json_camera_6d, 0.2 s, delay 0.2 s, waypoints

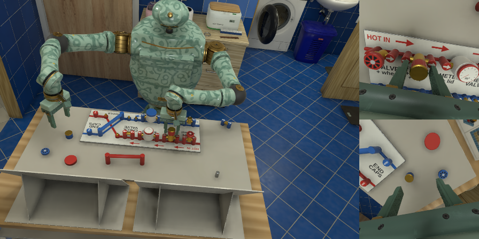R -495 -1 1201, -10 72 69, -44 59 -68, 69. L -37 53 1329, -10 72 68, -99 -14 0, 43. Base. Camera 1045, 11 -72 -68
{"right": {"position": [-0.495, -0.001, 1.201], "rotation": [0.891, 0.371, -0.263, -0.444, 0.586, -0.678], "gripper": 0.069}, "left": {"position": [-0.037, 0.053, 1.329], "rotation": [-0.098, 0.676, -0.731, -0.990, -0.139, 0.004], "gripper": 0.043}, "base": [0.000, 0.000, 0.000]}

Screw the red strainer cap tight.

{"right": {"position": [-0.495, -0.001, 1.201], "rotation": [0.891, 0.371, -0.263, -0.444, 0.586, -0.678], "gripper": 0.069}, "left": {"position": [-0.037, 0.053, 1.329], "rotation": [0.680, 0.546, -0.489, -0.727, 0.413, -0.548], "gripper": 0.043}, "base": [0.000, 0.001, 0.000]}
